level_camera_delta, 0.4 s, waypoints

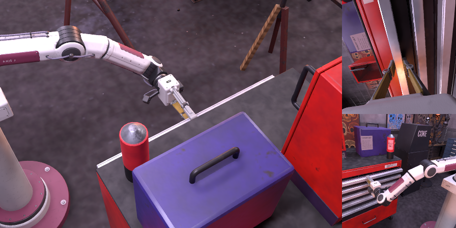R 92 1230 876, 54 -1 -84, 0 100 0, 25. Camera 2061, 1 81 59, 100 -2 0

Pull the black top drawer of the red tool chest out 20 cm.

R434498606501500500475
